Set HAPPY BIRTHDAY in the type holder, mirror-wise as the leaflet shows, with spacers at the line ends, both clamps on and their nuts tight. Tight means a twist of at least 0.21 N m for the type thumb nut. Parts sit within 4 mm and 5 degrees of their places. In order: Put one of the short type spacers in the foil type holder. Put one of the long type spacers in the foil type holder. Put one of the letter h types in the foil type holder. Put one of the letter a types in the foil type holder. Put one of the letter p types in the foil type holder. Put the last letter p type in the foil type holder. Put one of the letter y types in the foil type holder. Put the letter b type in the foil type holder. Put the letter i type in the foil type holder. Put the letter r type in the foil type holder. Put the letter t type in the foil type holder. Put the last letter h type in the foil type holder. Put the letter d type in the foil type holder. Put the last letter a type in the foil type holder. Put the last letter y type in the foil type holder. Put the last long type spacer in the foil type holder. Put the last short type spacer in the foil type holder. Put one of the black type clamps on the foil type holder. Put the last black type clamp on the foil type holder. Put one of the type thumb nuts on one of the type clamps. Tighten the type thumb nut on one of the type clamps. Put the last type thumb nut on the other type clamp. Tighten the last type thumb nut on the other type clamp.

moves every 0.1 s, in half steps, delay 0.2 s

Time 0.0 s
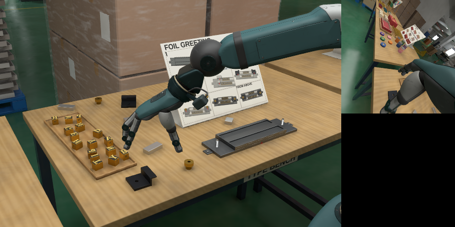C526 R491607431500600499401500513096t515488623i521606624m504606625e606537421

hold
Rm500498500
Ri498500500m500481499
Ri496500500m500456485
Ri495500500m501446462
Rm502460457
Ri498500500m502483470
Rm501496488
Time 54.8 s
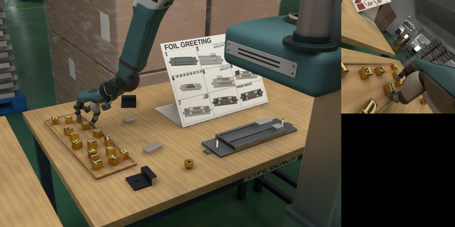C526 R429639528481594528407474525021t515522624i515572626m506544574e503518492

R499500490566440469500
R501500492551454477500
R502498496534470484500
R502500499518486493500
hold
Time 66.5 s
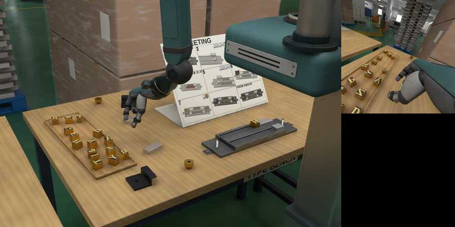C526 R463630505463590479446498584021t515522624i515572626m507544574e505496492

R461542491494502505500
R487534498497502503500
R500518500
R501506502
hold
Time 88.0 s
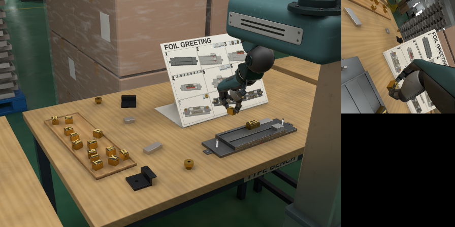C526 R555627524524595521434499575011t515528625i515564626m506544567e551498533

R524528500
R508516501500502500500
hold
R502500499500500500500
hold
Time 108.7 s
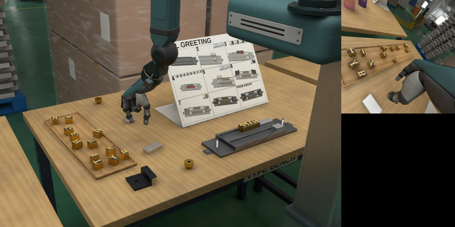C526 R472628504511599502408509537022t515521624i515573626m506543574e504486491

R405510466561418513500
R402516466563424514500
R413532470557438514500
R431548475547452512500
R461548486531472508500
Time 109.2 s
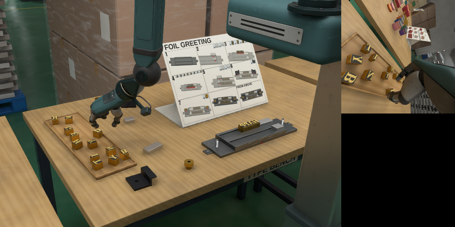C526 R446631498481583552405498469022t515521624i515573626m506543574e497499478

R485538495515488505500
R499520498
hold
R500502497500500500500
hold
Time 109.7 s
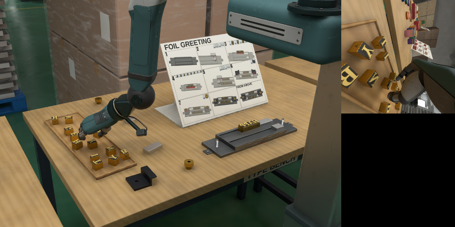C526 R441638497471574561410500457022t515521624i515573626m506543574e497510476

hold
R501500502
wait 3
R500510500
R500520500
R501526502
R501524502t500505500i500494500
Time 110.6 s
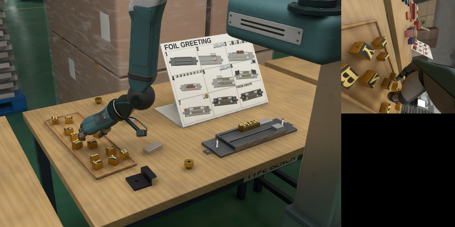C526 R441640497471574561410500456022t515521624i515573626m506543574e497512476

hold
R500504500t500505500i500494499
Rt500504500i500493499
Rt500504500i500499500
Rt500504500
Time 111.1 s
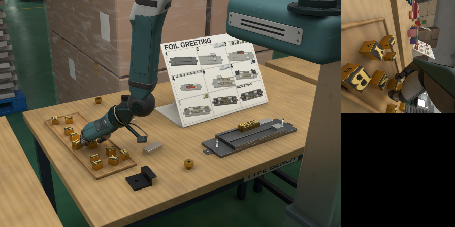C526 R441644497471574561410500457014t515526624i516567625m506543574e498516476

Rt500500499i500499500
R502500496t500499500m500500499
R502500493496502498500
R503498492477514491500t500501500i500498499
R502494493457530484500
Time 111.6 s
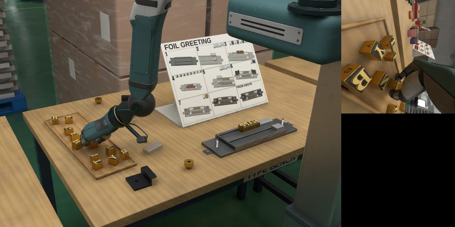C526 R441644497471574560410500456013t515527624i516566626m506543573e498515475

R499492496446546483500
R499494498443556486500
R498496504445560492500
R498496507451560498500m500500499
R500498506464546502500
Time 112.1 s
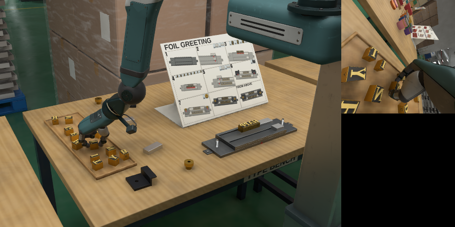C526 R442644494497595531400499491013t515527624i516566625m506543573e497508477

R500498506479530503500
R500500503489516502500
hold
hold
R501500502
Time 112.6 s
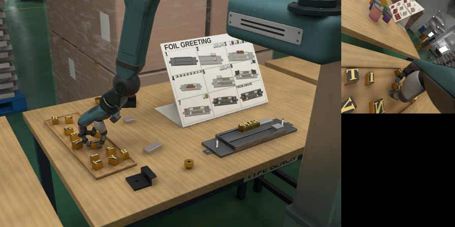C526 R442644494502600507402500522012t515528624i516565625m506543572e498508479

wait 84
Rt500498500i499503500m500500501
Rt500495500i499506500m500500502
Rt500495500i499506500
Rt500496500
hold
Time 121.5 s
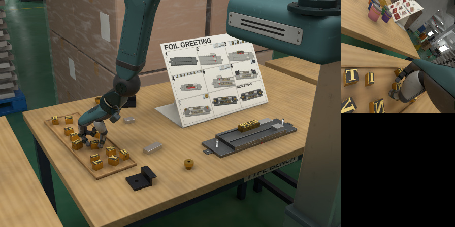C526 R442644495502600508402500521017t515525624i515569625m506543573e498508479

hold
hold
R500488500
R500468500
R500462500
R502478499
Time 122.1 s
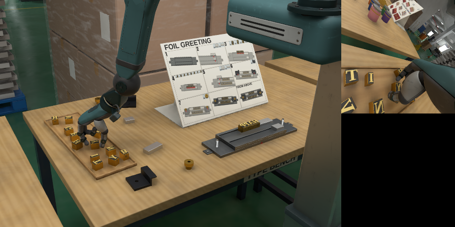C526 R442641495502600508402500521020t515522624i515571625m506543574e497505479

hold
hold
hold
hold
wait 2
R501500502517480501500
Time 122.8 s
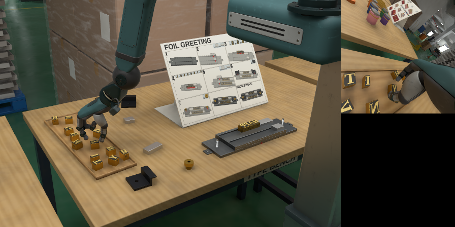C526 R442638494502600508402500521020t515522624i515571625m506543574e497502479

R503502503534460502500
R504506502542450503500
R504506502544452502500
R504506502545452503500
R503508500542458503500
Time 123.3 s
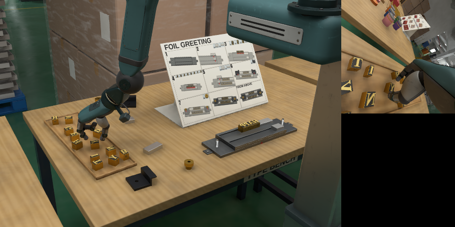C526 R443639496494594533401497490020t515522624i515571625m506543574e497504478

R503514500528474502500
R501518502511490501500
R500520503
R501520502t500505500i500496500
R500512500
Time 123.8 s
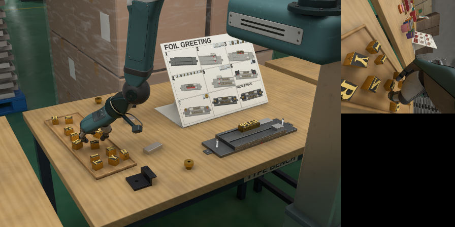C526 R443642497484585550405500469020t515522624i515571625m506543574e497510477

Rt500505500
Rt500504500i500496500
Rt500503500
Rt500501500i500496500
Ri500499500
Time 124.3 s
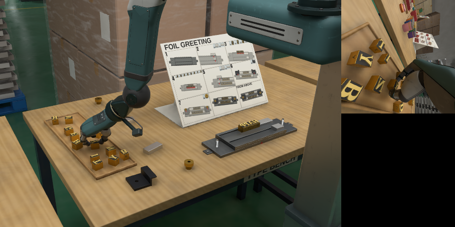C526 R443644497484585550405500469012t515528624i515566625m506543574e497511477

Rm500500499
R500500500499502498500i500501500
R500500500489508496500t500502500i500499500
R497498500479518494500
R497496503465536493500
R497496505455550494500m500500499
R497496505459546496500
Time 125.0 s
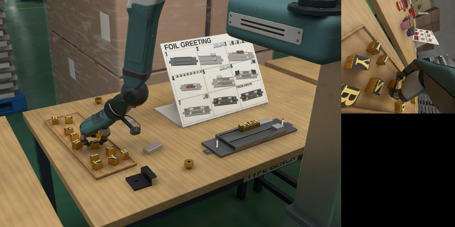C526 R443644497490590542402500478012t515528625i515567626m506543573e497509478

R498498504473532499500
R500500503487518500500
hold
hold
R500498500t501503499i500497499
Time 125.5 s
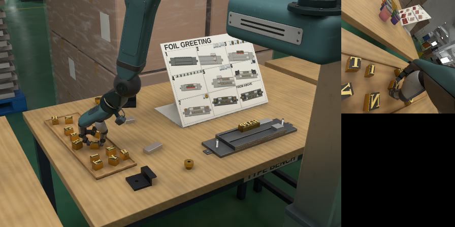C526 R442644497501598518400500508012t515528625i515567626m506543572e498508479

R502494499t501505499i501495499m500500498
R502486499500500500500t501505499m500500497
R503474500t500505499i500495499m500500497
R510452502i500495499m500500497
R524434506500502500500t500505499
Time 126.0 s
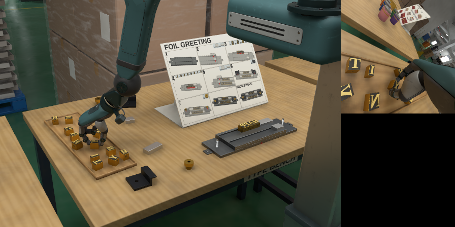C526 R443642496501598518400500508011t515529624i516566625m506543570e498505479

R557436514500508500500m500501498
R592452521497512500500
R616472524497516500500
R623488526497518500500
R627500528497520500500
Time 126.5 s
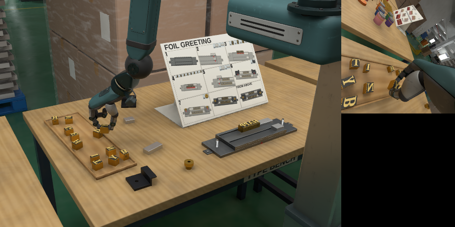C526 R457628499502598518401499514011t515529624i515566625m506544567e500488485

R626502529497522500500
R626502529497524500500
R626500529497526500500
R627500531497530500500
R627500531497532500500
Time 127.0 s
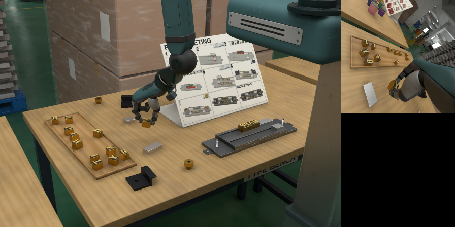C526 R489628505505599515406499534011t515529624i515566625m506544567e507488498

R627500531497534500500
R627500531498538501500
R628502529498540501500
R628502529500542500500
R628502529499544498500
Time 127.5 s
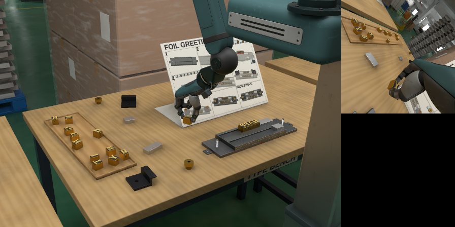C526 R520627512507599511421499561011t515529624i515566625m506544567e523493517

R624504530500546500500
R609512525500542500500
R588520519500534500500
R554524514500522500500
R526524506
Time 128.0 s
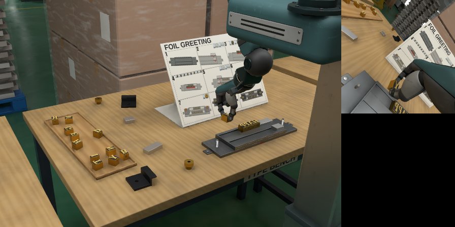C526 R550629518510599506449500586011t515529624i515566625m506544567e548500532

R508514503
R504506502
R503500503500500500500
hold
hold
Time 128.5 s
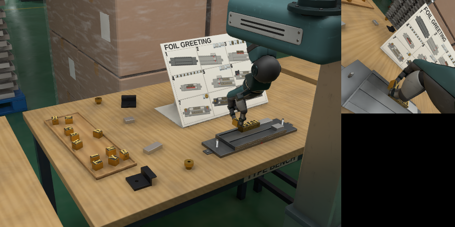C526 R555633519511599506455500589011t515529624i515566625m506544567e553504534

R500500500500500500500
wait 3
R500508497
R500516497
R500522497502498499500
R500522497
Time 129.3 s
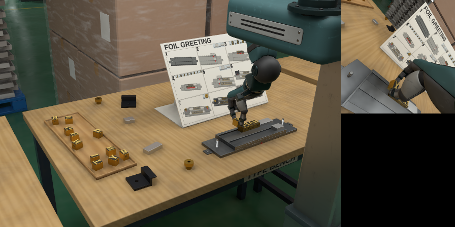C526 R555635519511599506455500589011t515529624i515566625m506544567e553505534

R500518497
R499512498
R500508500
R500508500
R501504502
